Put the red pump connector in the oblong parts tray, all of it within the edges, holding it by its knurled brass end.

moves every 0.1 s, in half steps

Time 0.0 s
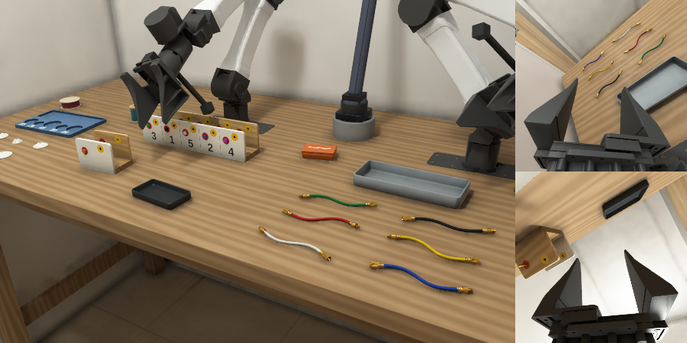C525 R435596499462549421577470444075 L581578446433542439464554576075

hold
R505498495504496501500
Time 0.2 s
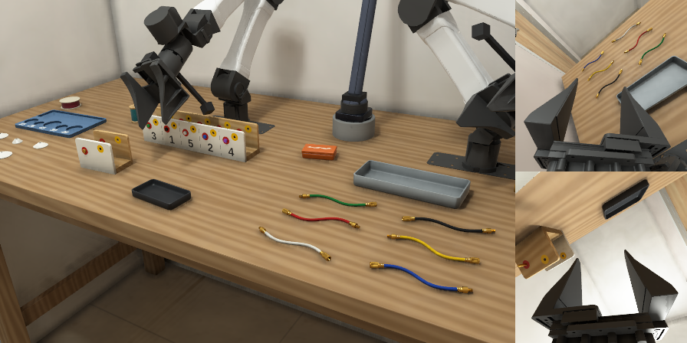C525 R435596499462549421577470444075 L581578446433542439465555576075

R514496485508490502497
R532494471513480506500
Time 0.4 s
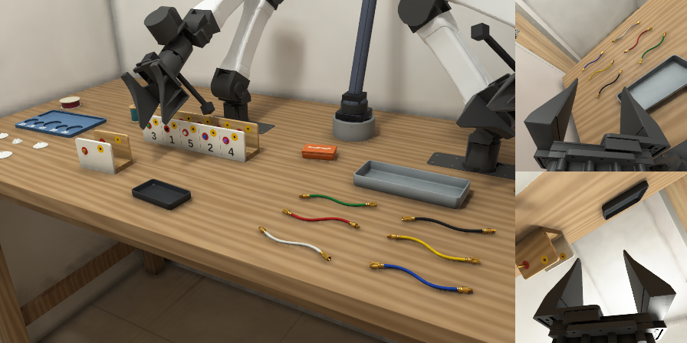C525 R435597498464549421578470445072 L581578446433542439466556576075

R552488454518468509497
R565480443521458514500
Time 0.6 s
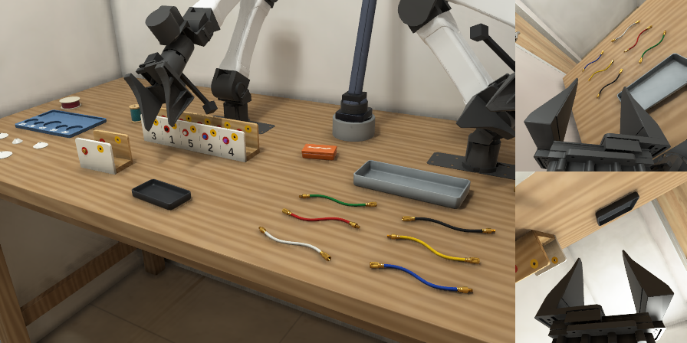C525 R439596495470552420583473451069 L581578447433542439467557575075

R570478438522454518496
R572484439522452518500
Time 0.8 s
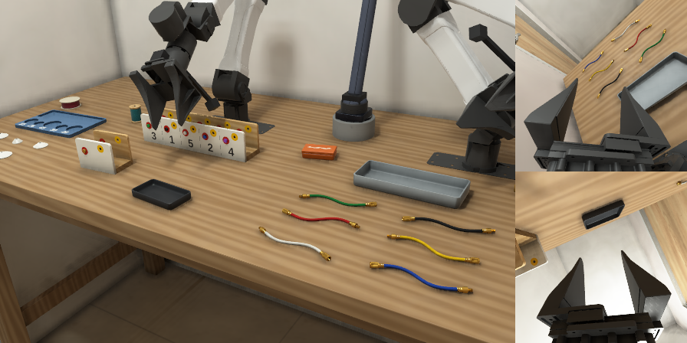C525 R445594489478554419589477461065 L581578447433542439468558575075

R574490441524452519496
R575498443526452519500
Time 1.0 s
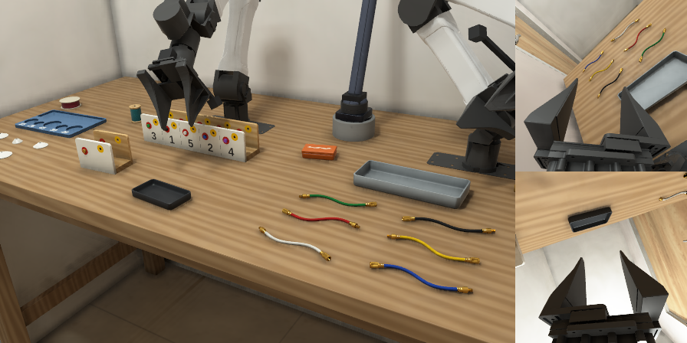C525 R450593484486557419594482471061 L581578447433542439469559575075

R576500442526452519495
R578502440524450519500
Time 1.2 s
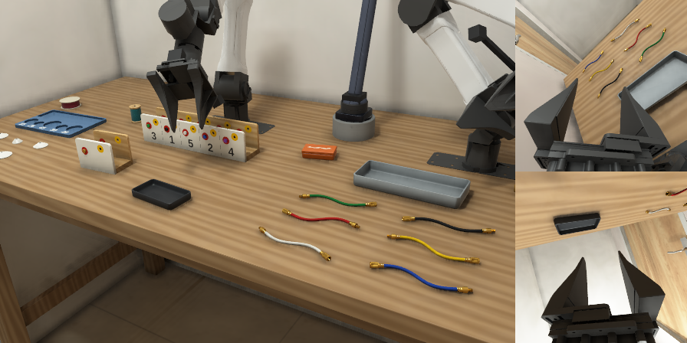C525 R456592479494561421597486482056 L581578447433542439469559575075

R578504440524450519495
R578508440522448518500
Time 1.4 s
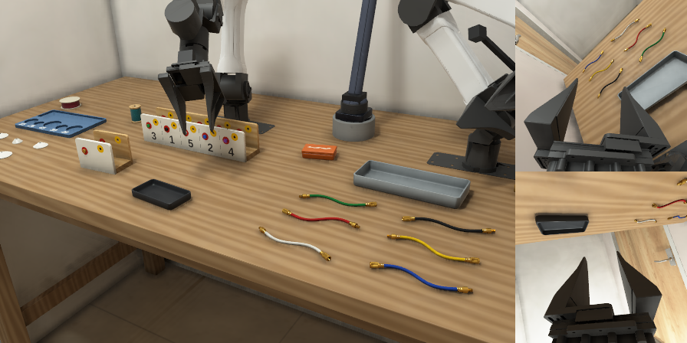C525 R461592474501565424599490493051 L581578447433542439469559575075

R581512443522448518494
R583514444523446516500
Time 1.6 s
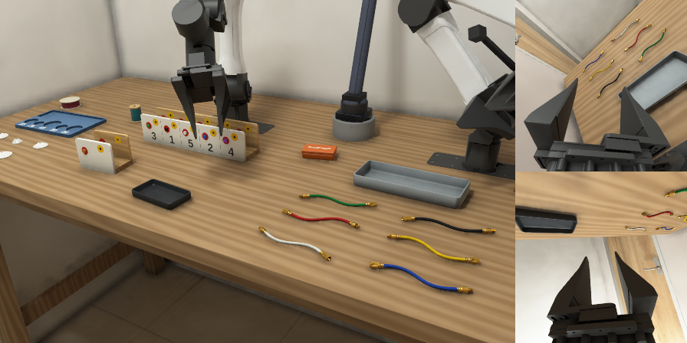C525 R466593469507568427600494504045 L581578447433542439469559575075

R585518446523444514495
R585522446523444514500
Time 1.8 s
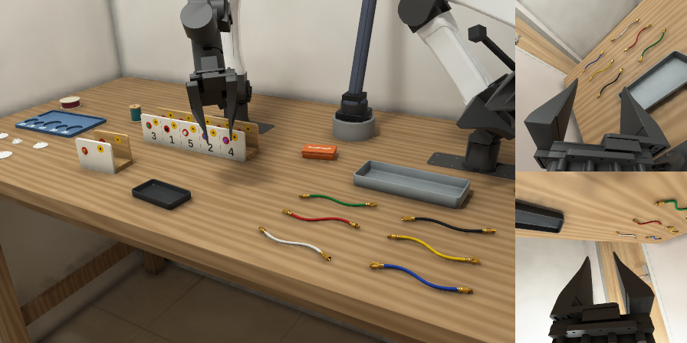C525 R472593464513572432599497515040 L581578447433542439469559575075

R587526447523442514496
R588532451523442514500
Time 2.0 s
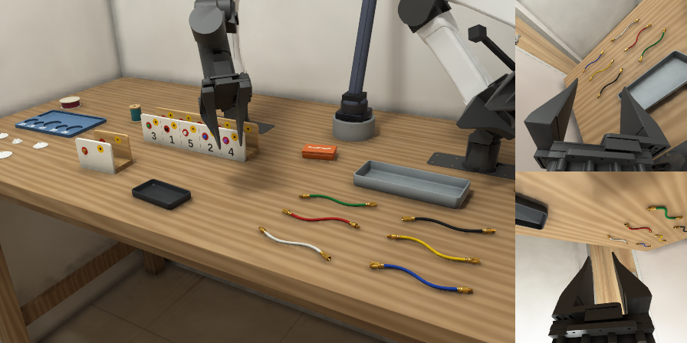C525 R477595459519575437596499527036 L581578447433542439469559575075

R588540451523442514496
R585548452525442515500
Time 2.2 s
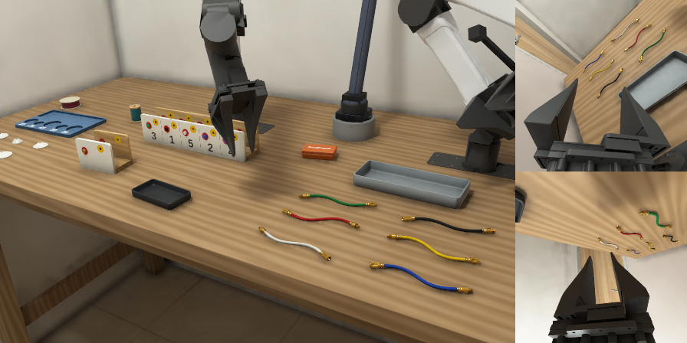C525 R483597454524578443592500539032 L581578447433542439469559575075

R583558454525442515497
R579570451523444514500
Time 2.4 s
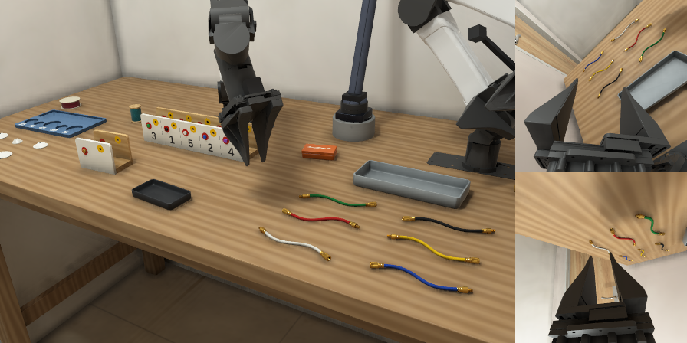C525 R489600448527582449587501549029 L581578447433542439469559575075

R577582450517448513500
R565584457512458509500
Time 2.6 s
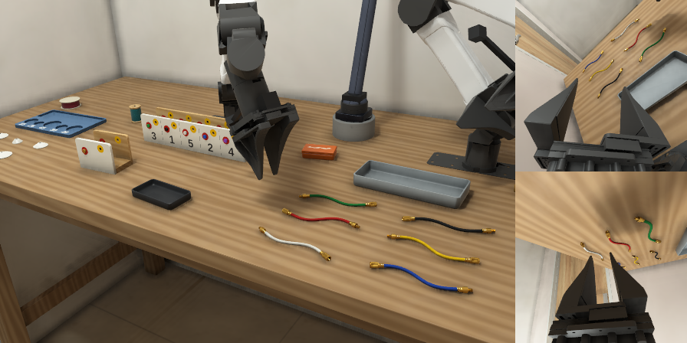C525 R494605444530584456581502559029 L581578447433542439469559575075

R548578467507470506497
R532560480
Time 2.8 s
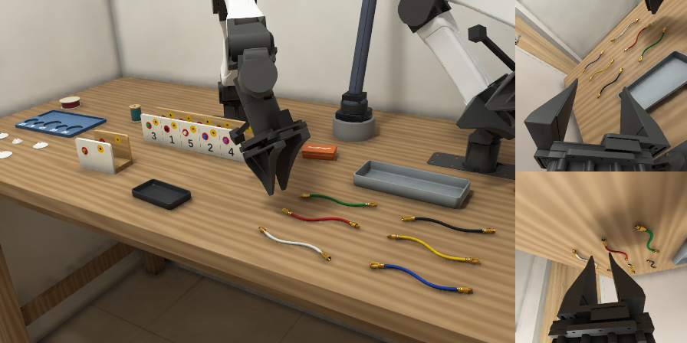C525 R497611442532586461577501564026 L581578447433542439469559575075

R518540488502488501500
R513520489
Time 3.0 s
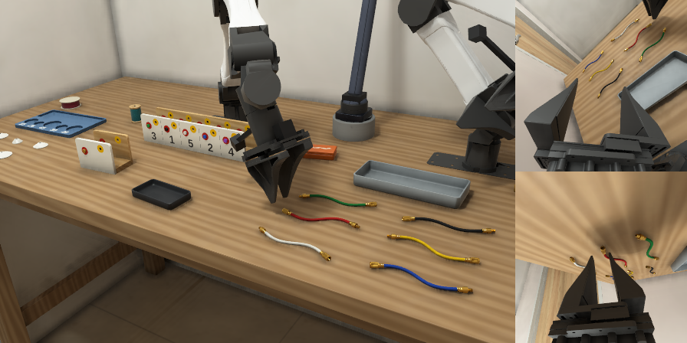C525 R497614443532587463576500565026 L581578447433542439469559574075

R511510489497494497500
R511508490499494498500
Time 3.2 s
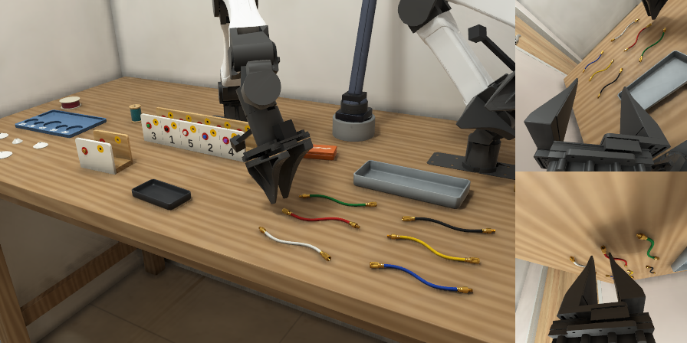C525 R498614442532587462576501565026 L581578447433542439469559574075

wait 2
R522518489495494495500
R531528485492494492500
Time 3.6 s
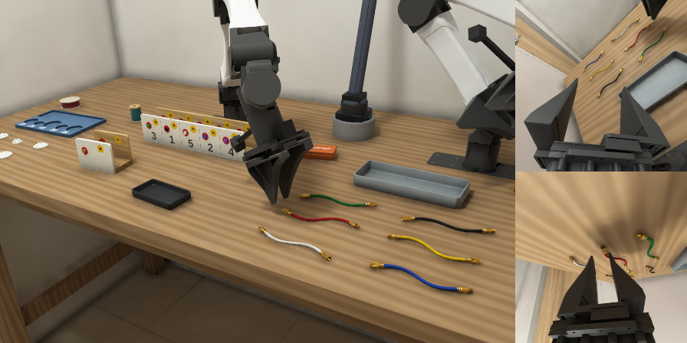C525 R498614442532587462576501566026 L581578447433542439469559574075

R533538484
R531552494
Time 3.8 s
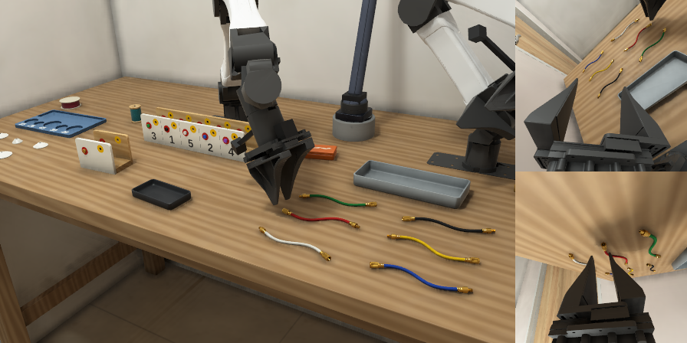C525 R499614440533585459575502566026 L581578447433542439469559574075

R524554504502496494500
R516552509505498495500
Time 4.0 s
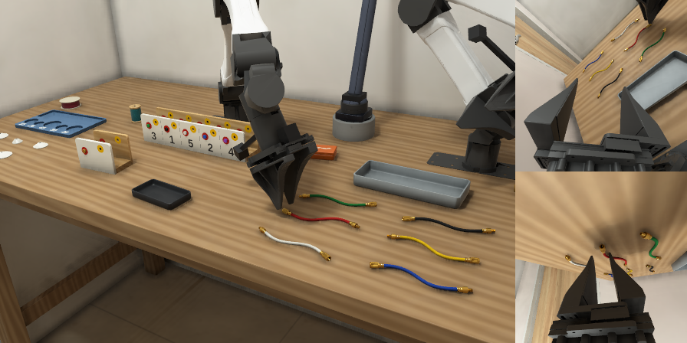C525 R500616439534584459574502567026 L581578447433542439469559574075

R511542511
R512534509
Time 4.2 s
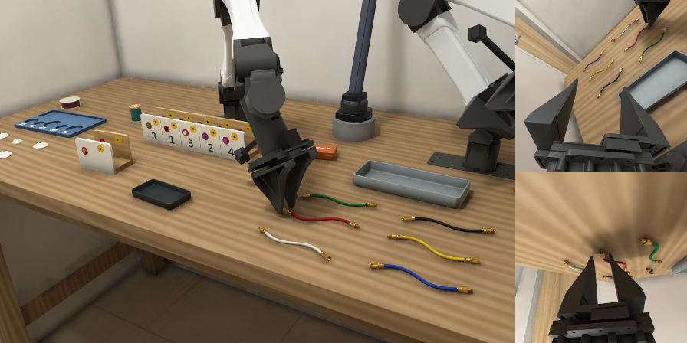C525 R500618440534585459574502567026 L581578447433542439469559574075

R512528509505498497500
hold
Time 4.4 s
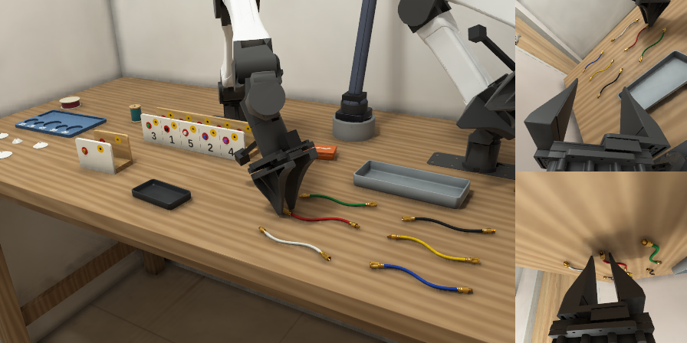C525 R500619440535584459574502567026 L581578447433542439469559574075

R510526509
R510526509507498498474
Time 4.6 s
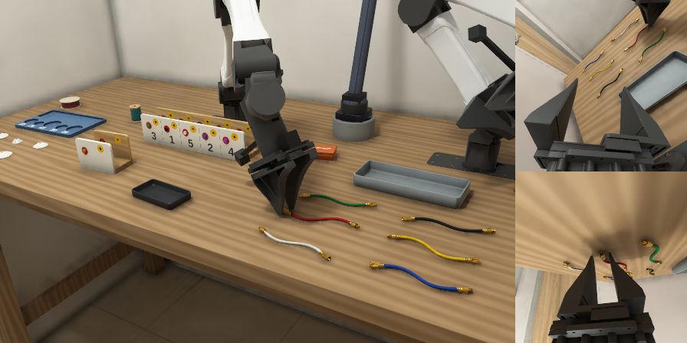C525 R500619440535584459574502567026 L581578447433542439469559574075

hold
hold
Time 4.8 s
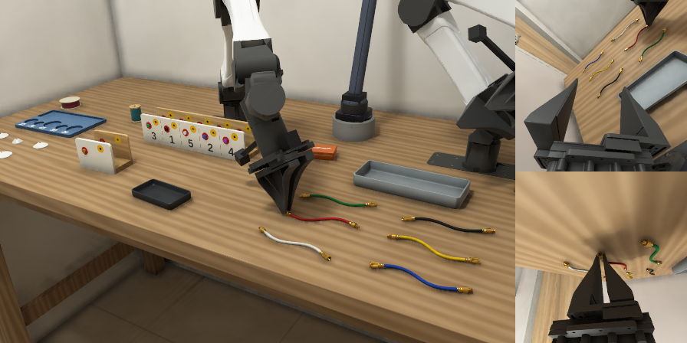C525 R500619440535584459574502567007 L581578447433542439469559574075

hold
hold
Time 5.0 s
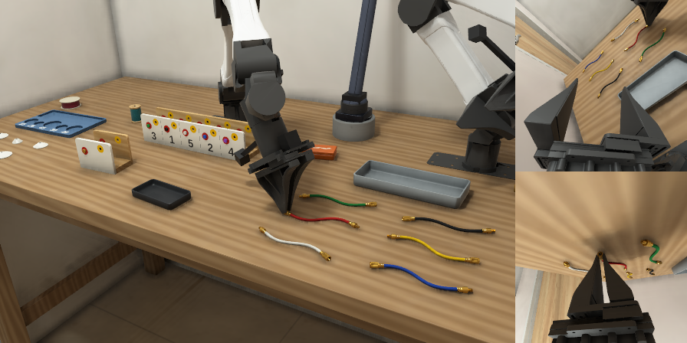C525 R500619440535584459574502567007 L581578447433542439469559574075

hold
R511500505505498497500
R514472502503498497500
R516432500499500498500
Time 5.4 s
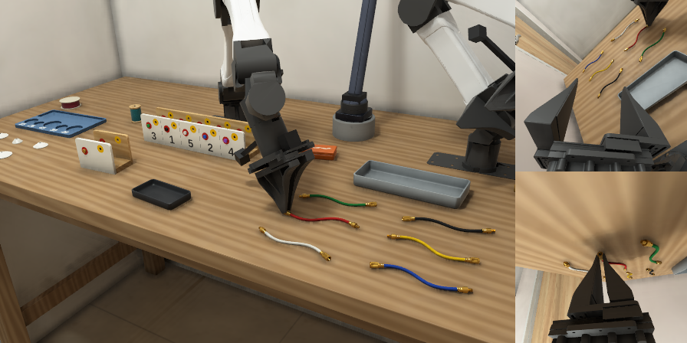C525 R500619440535585460574502567007 L581578447433542439469559574075

R521390499497500497500
R532356502494502498500
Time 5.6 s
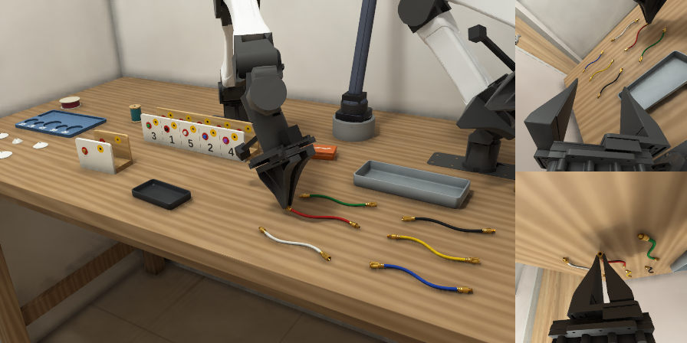C525 R501615440535585461574501567007 L581578447433542439469559574075

R543330509
R560320522494504500500
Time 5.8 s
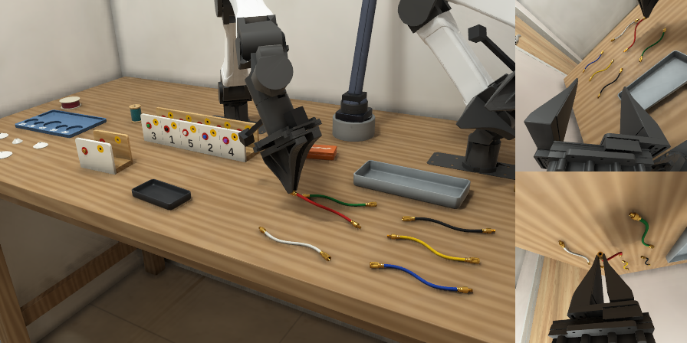C525 R504605439535584459574502567007 L581578447433542439469559574075

R576328535496508499500
R590352551500510500500
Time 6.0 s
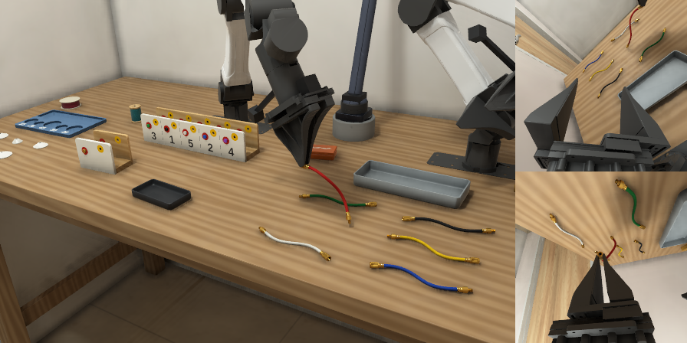C525 R510593439536582456574504567007 L581578447433542439469559574075

R600382566504512499500
R607412578508514500500
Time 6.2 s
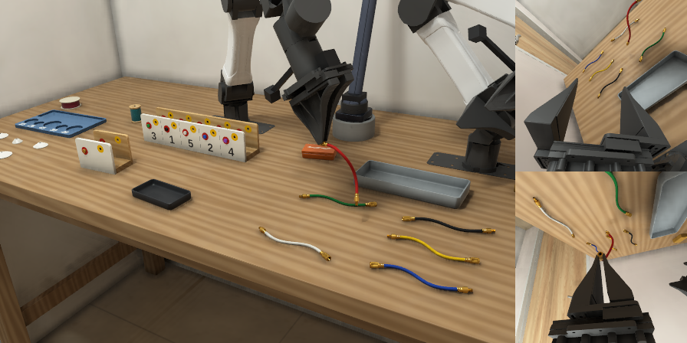C525 R519586442536582456574504567007 L581578447433542439469559574075

R613432582507518498500
R620450580503524497500
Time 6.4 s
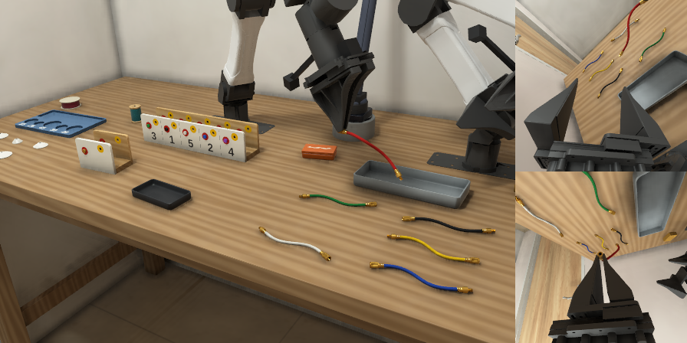C525 R527584448534584458575503567007 L581578447433542439469559574075

R624466572500530494500
R613482563
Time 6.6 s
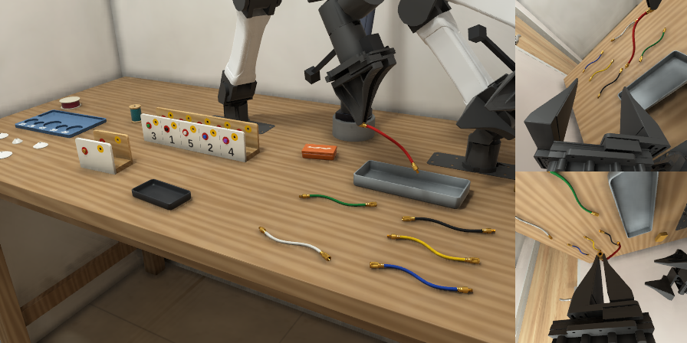C525 R537584454533585458577503564007 L581578447433542439469559574075

R595498554497522495500
R572512540497516497500
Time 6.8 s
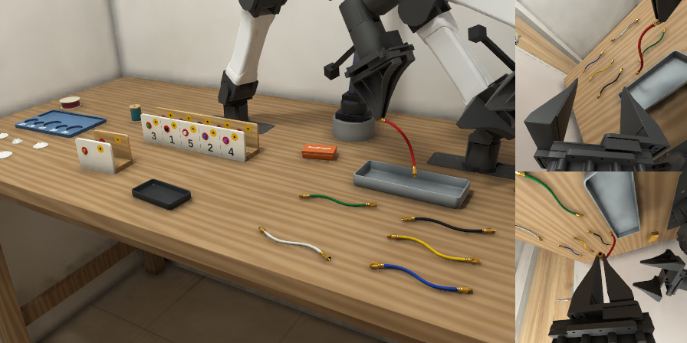C525 R545584459532584457578502562007 L581578447433542439469559574075

R550522528500512500500
R533524517499508502500
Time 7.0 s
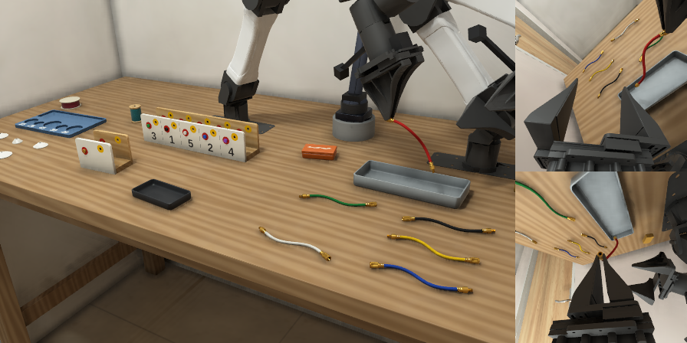C525 R549585462531585457579502562007 L581578447433542439469559574075

R521522508499506502500
R512522501
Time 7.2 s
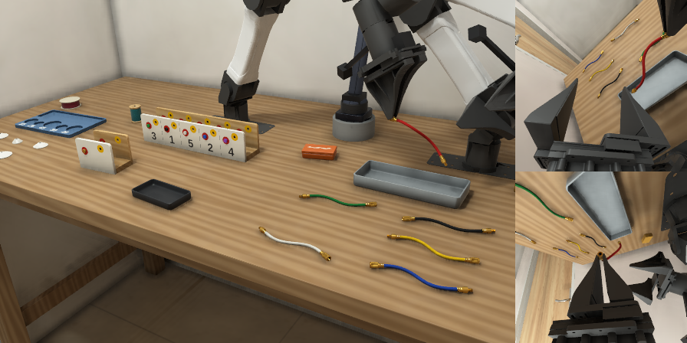C525 R550585462531584456579503561007 L581578447433542439469559574075

R506522500501504502500
hold
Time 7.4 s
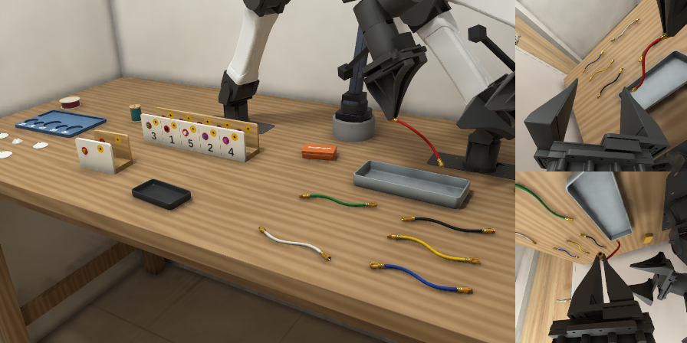C525 R550585462531584456580503560007 L581578447433542439469559574075

hold
hold
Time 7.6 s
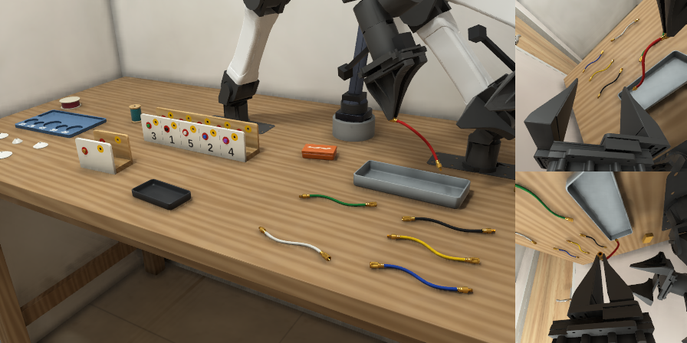C525 R550585462530584456580503560007 L581578447433542439469559574075

hold
hold
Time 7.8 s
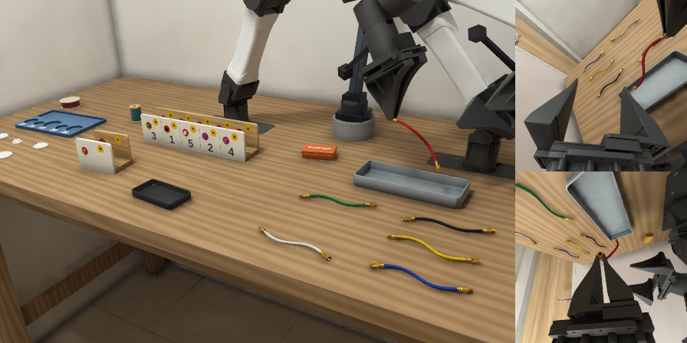C525 R550585462530584456580503560007 L581578447433542439469559574075

hold
hold
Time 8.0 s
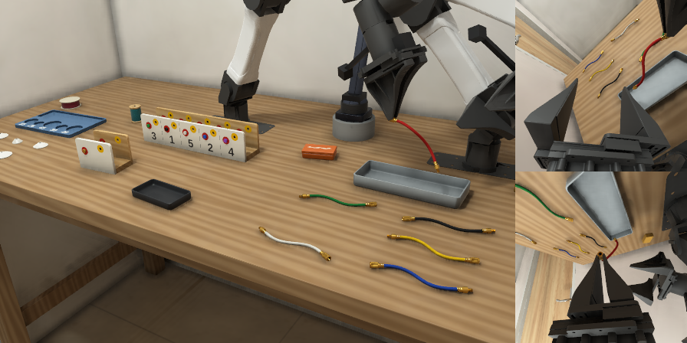C525 R550585462530584456580503560007 L581578447433542439469559574075

hold
hold
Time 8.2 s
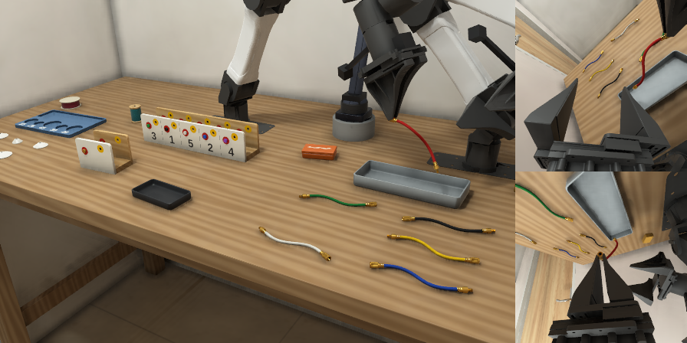C525 R550585462530584456580503560007 L581578447433542439469559574075

hold
R506530508500504500500
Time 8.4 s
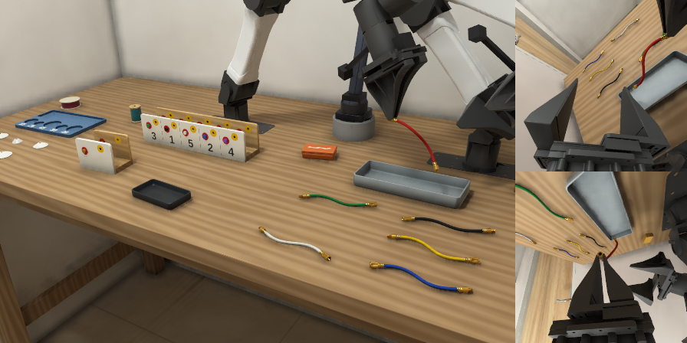C525 R550585462530584456580503560007 L581578447433542439469559574075

R507544512497504497500
R506572508492506490500
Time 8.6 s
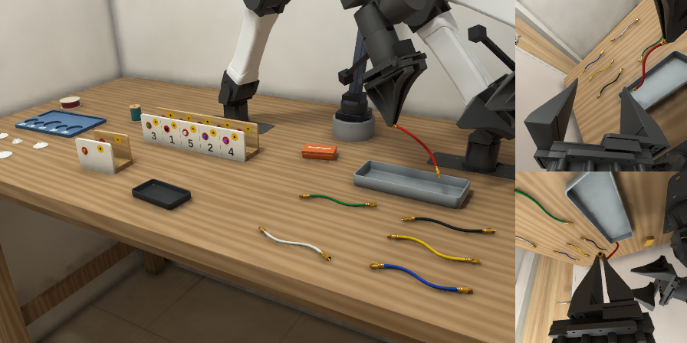C525 R550591463529585457580503560007 L581578447433542439469559574075

R505586503490508485500
R501586496
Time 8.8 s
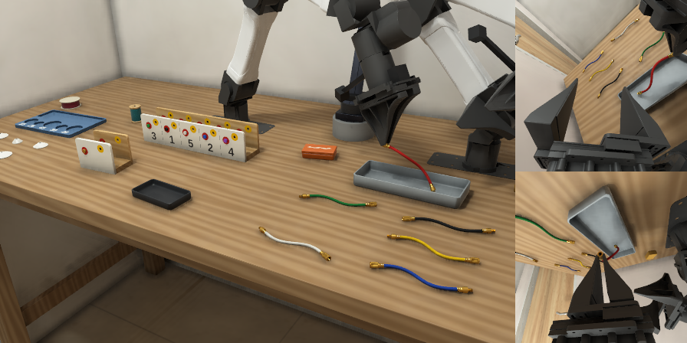C525 R548602466527587459581502559007 L581578447433542439469559574075

R501582488485508479500
R501576488490506485500
